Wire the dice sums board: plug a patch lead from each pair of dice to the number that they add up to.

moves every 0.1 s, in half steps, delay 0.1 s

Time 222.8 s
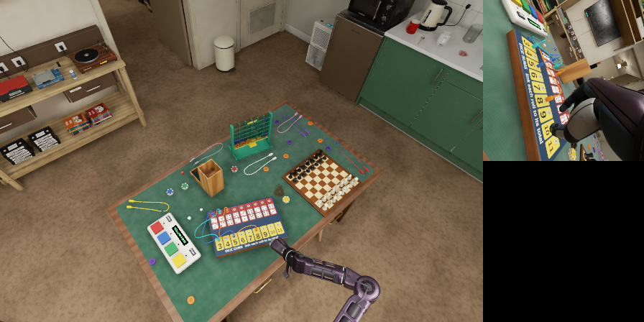C554 R541832361502589545419475553012t513522604i513557605m505537562r492534555l482533550e618782303

R503514487522476473500
R501512487521476471500
R501512487521476471500e498496501
R501514489522476473500
R503514489520476474500
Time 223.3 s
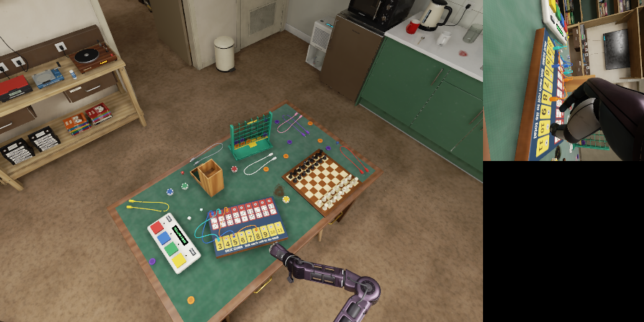C554 R542835359511578561406487532012t513522604i513557605m505537562r492534555l482533550e619783302

R504512491517480477500e509514494
R502508491514484482500e503514497
R499504496510492489500
R499500498
hold
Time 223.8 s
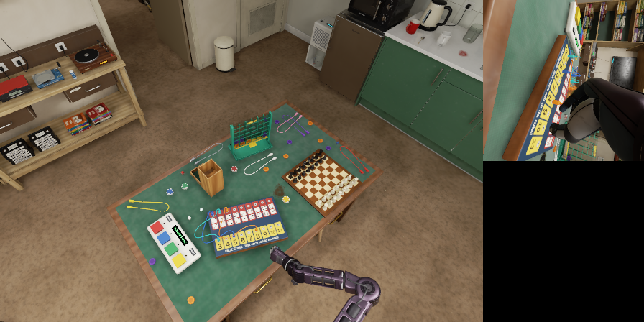C554 R543837358513567573401500517012t513522604i513557605m505537562r492534555l482533550e620785302

hold
hold
R498494499
R498484499e500484500
R498470499e500470500
R498458499e500456500
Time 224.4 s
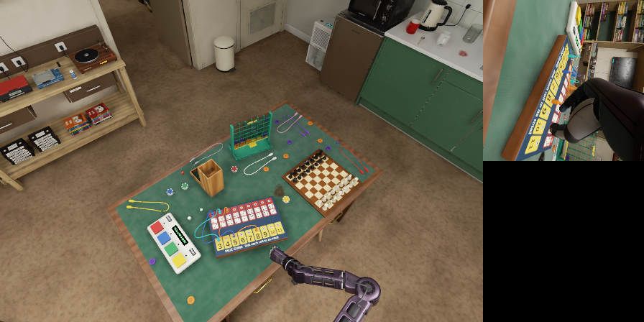C554 R543836358513567573401500517012t513522604i513557605m505537562r492534555l482533550e620784302

R498448499e503452497
R499440498e503448495
R499444498e503452495
R499456498e503460497
R498460499e502462499
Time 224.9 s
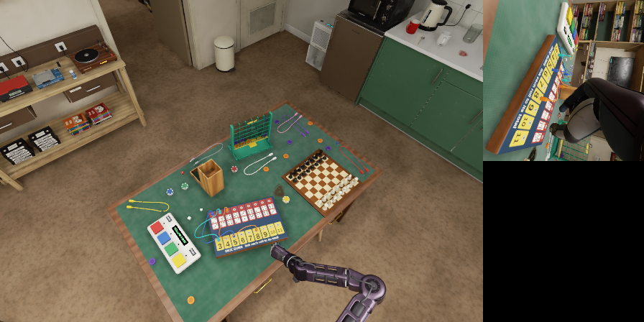C554 R543824358513567573401500517012t513522604i513557605m505537562r492534555l482533550e620772302

R498456499e502456499
R498454499e502454499
R498450499e504450499
R499450498e501450498
R499454498e501456498
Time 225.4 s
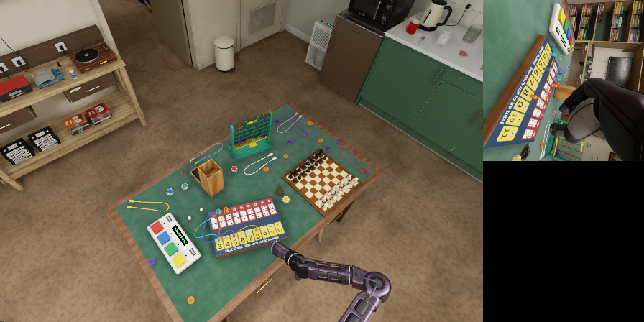C554 R543814357513567573401500517012t513522604i513557605m505537562r492534555l482533550e620762302

R498460499e504460499
R498456499e502458499
R498450501e502452499
R498450499e504448499
R498450499e500450500
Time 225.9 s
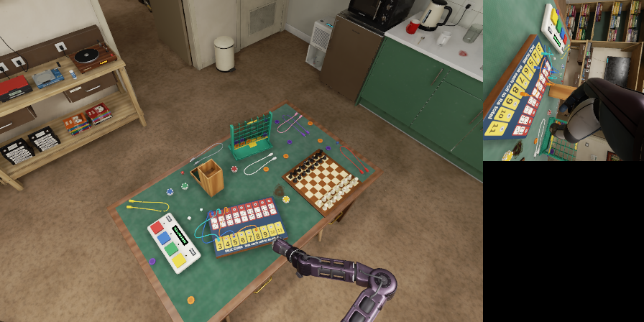C554 R543803358513567573401500517012t513522604i513557605m505537562r492534555l482533550e620751302

R498450499e504448499
R498452499e504450499
R499458498e502454499
R499470498e502466499
R499484498e500480500
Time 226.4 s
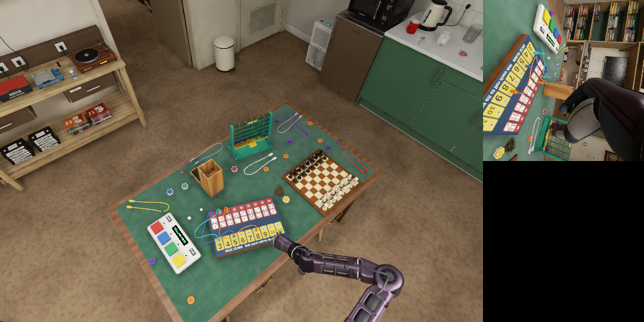C554 R543792358513567573401500517012t513522604i513557605m505537562r492534555l482533550e620739302

R498494499e500494500
hold
hold
hold
B499502500
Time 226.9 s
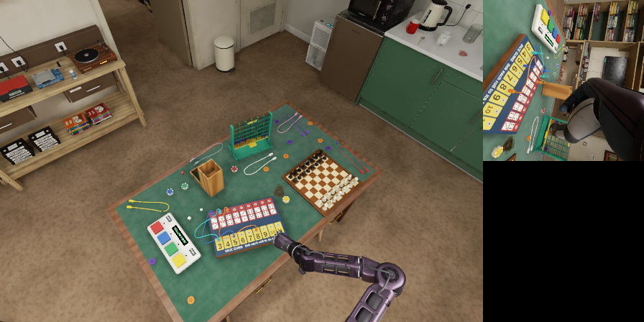C554 R543790358513567573401500517012t513522604i513557605m505537562r492534555l482533550e620737302

B497507501
B493514501
B489522502
B486530503
B483537504
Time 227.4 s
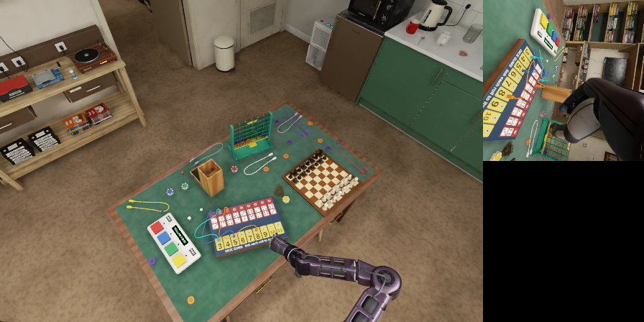C554 R537790353512567573401500517012t513522604i513557605m505537562r492534555l482533550e615737299

B479542504
B476548505
B474553506
B472558506
B470561506
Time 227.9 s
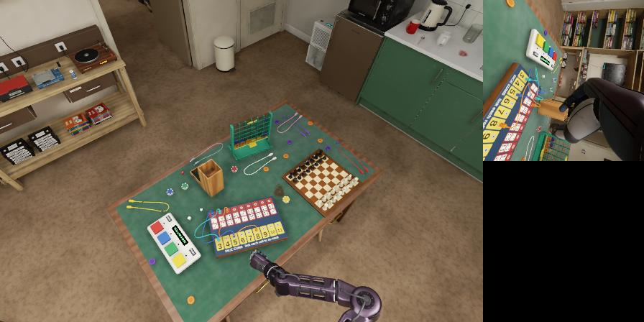C554 R515790335511567574401500515012t513522604i513557605m505537562r492534555l482533550e595737284

B469564506
B468567507
B467567507
B467568507
B467567507
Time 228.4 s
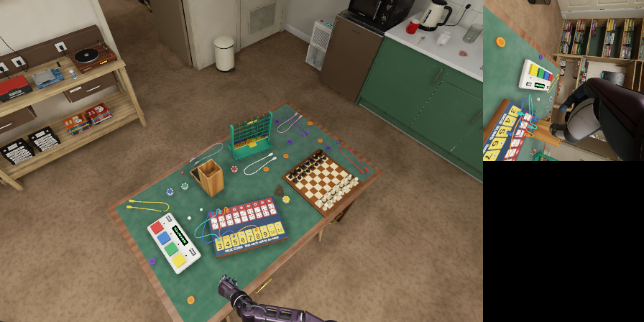C554 R484790310510567574401500512012t513522604i513557605m505537562r492534555l482533550e566737260

B468566507
B468565507
B470561506
B471558506
B474553505
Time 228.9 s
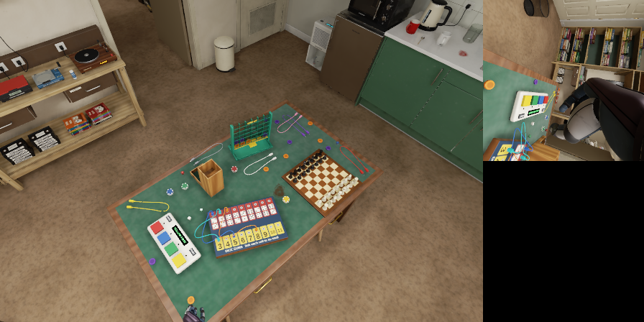C554 R455790284508567574401500510012t513522604i513557605m505537562r492534555l482533550e538737236

B477548505
B480543504
B483536504
B486530503
B489522502
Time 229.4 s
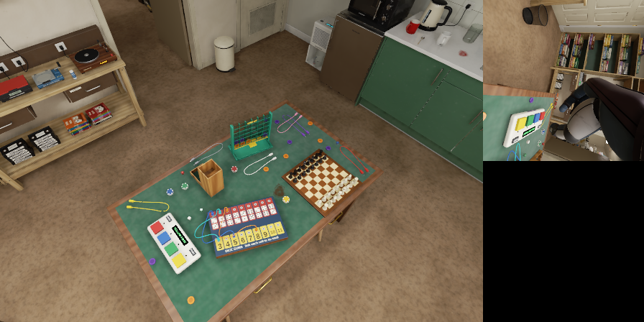C554 R435790266507567574400500509012t513522604i513557605m505537562r492534555l482533550e518737218

B493514501
hold
B501502501
B505501500
B510503499
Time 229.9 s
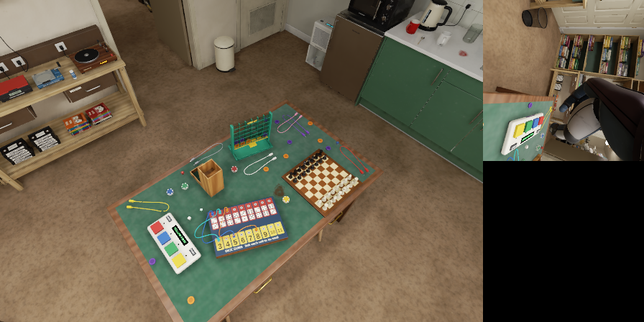C554 R431790262506567574400500508012t513522604i513557605m505537562r492534555l482533550e513737214

B516504499
B520506499
B524507499
B529508498
B534509498
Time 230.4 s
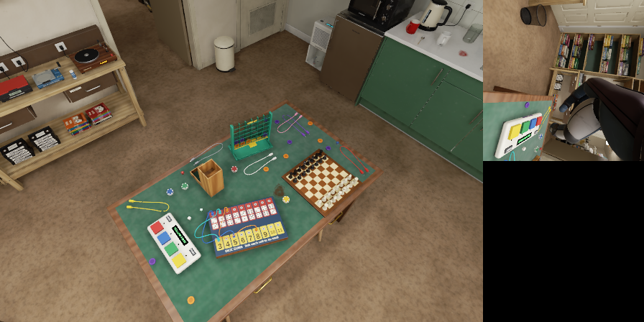C554 R426790270507567574400500509012t513522604i513557605m505537562r492534555l482533550e508737220

B538510498
B542511498
B547513498
B550514497
B553515497
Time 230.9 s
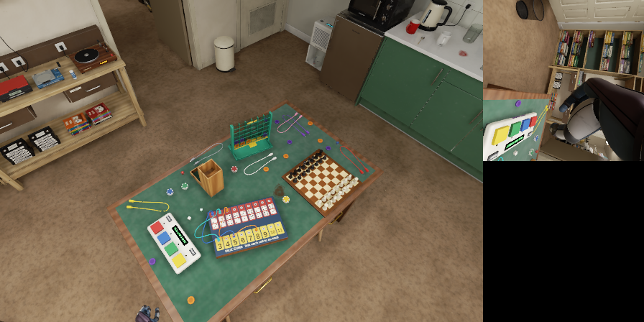C554 R414790288507567574400500509012t513522604i513557605m505537562r492534555l482533550e496737237

B557515497
B559516497
B563517497
B566518496
B568519496
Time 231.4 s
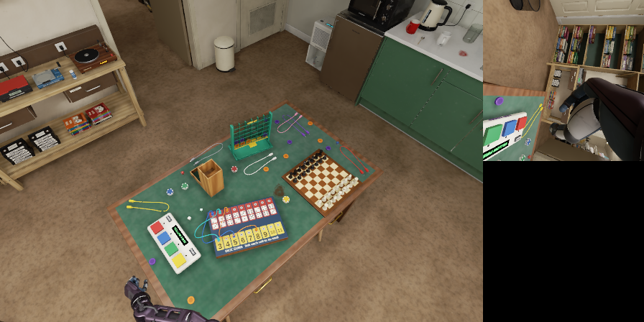C554 R398790313508567574401500510012t513522604i513557605m505537562r492534555l482533550e480737260

B571520496
B572520496
B574520496
B575520496
B575520496
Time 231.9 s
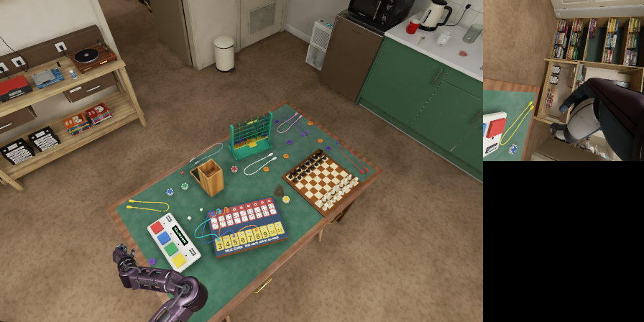C554 R378790344509567574401500512012t513522604i513557605m505537562r492534555l482533550e459737290

B577521496
B576521496
B576521496
B576521496
B577521496
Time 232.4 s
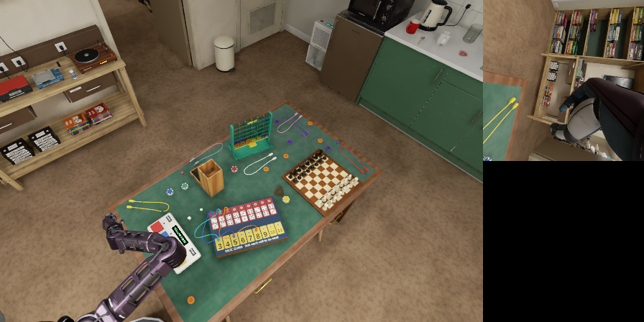C554 R355790381510567574401500514012t513522604i513557605m505537562r492534555l482533550e434737329

B576520496
B573520496
B573520496
B571519496
B568518496
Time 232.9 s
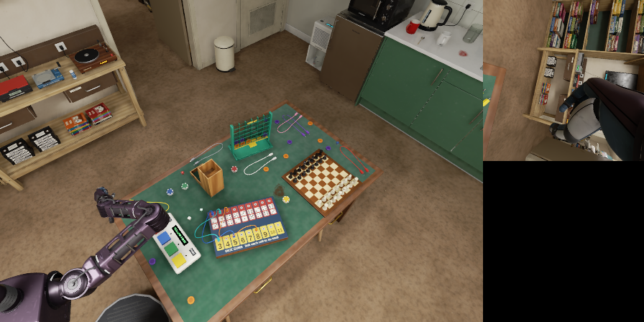C554 R338790411511567574401500515012t513522604i513557605m505537562r492534555l482533550e417737354

B566518496
B563518497
B561517497
B557516497
B554514497
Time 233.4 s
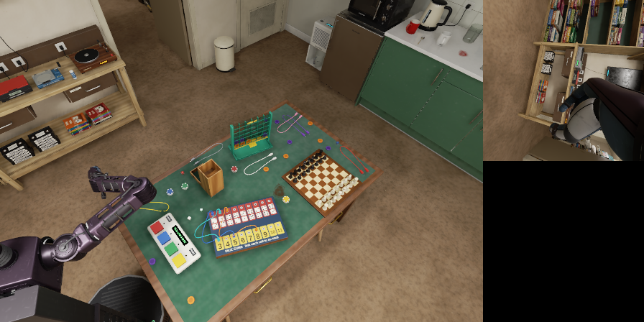C554 R321790440512567573401500516012t513522604i513557605m505537562r492534555l482533550e400737383

B551514497
B548513497
B544512497
B540511498
B535509498
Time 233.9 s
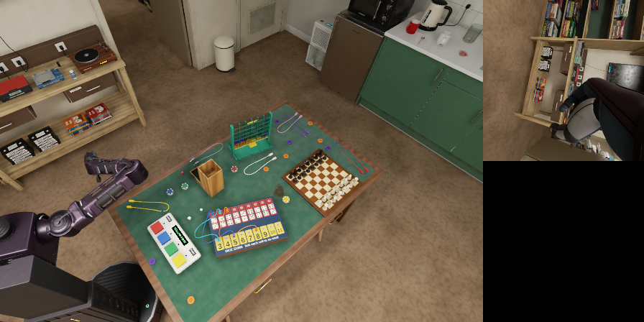C554 R309790462513567573401500517012t513522604i513557605m505537562r492534555l482533550e387737404

B530508499
B526507499
B521506499
B517505499
B512503499
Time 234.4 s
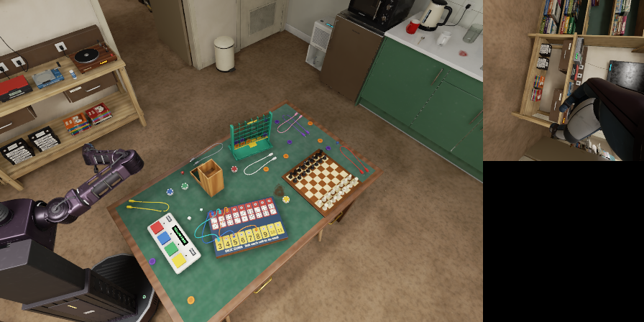C554 R302790474513567573402500518012t513522604i513557605m505537562r492534555l482533550e379737417

B507502499
hold
hold
hold
hold
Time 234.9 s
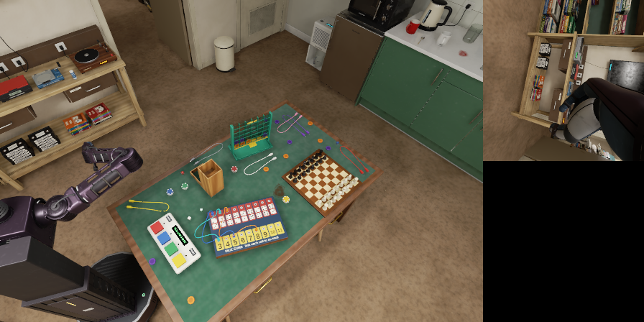C554 R301790476513567573402500518012t513522604i513557605m505537562r492534555l482533550e378737420

hold
hold
R501506498495504503500
R510518497486514508500
R522536496471530514500
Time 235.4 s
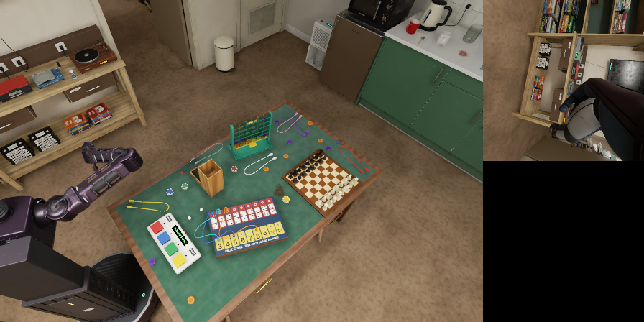C554 R302791476514570570402499521012t513522604i513557605m505537562r492534555l482533550e378737420

R533554493456546522500
R543572484442562530500
R551586476431580537500
R557594466422596540500
R558598453418612541500
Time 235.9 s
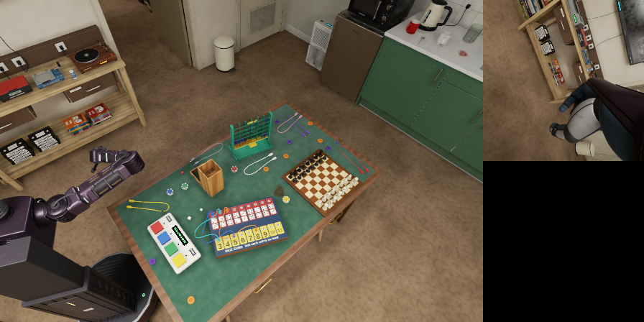C554 R313810470517597518429499570012t513522604i513557605m505537562r492534555l482533550e379743419

R557598443413626538500
R557596433410642535500
R555588427408652529500
R552578422408660519500
R547568421407664508500
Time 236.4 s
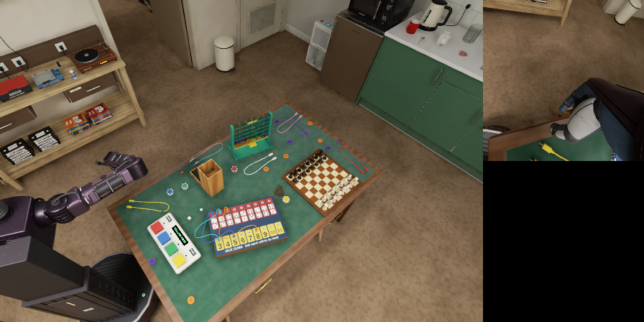C554 R324830455473585455515550585012t513522604i513557605m505537562r492534555l482533550e381749417

R541558423406664498500
R538548426408660489500
R533538431410652483500
R531530438409642477500
R527520447413628476500
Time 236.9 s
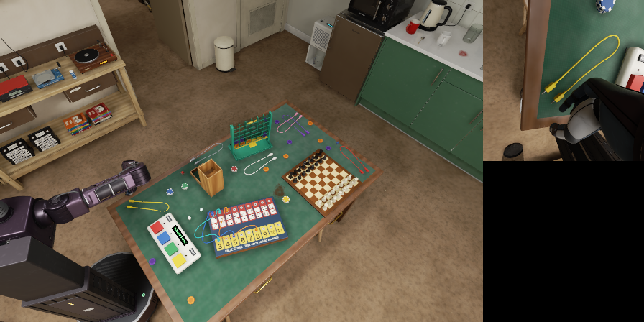C554 R332841438422558477562570466012t513522604i513557605m505537562r492534555l482533550e383756413

R525514454417614477500
R521508461426598478500
R516504469435580480500
R512500476446564483500
R508498483458548489500e507512486
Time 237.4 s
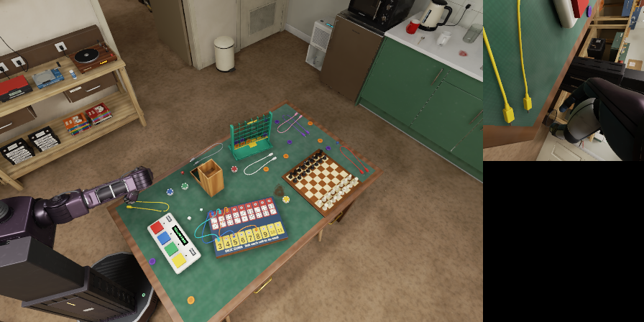C554 R338845429428569506505513401012t513522604i513557605m505537562r492534555l482533550e385760410

R504498491471532493500
R502498493484516496500
R499498498496506499500
hold
hold
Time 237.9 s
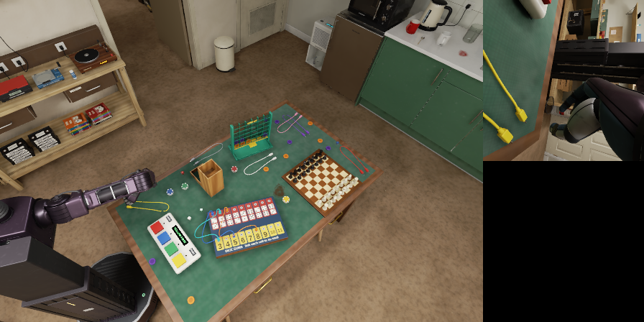C554 R339844428431572507490500401012t513522604i513557605m505537562r492534555l482533550e386761408

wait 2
R498512499
R498526499
R498532501
R498530501
hold
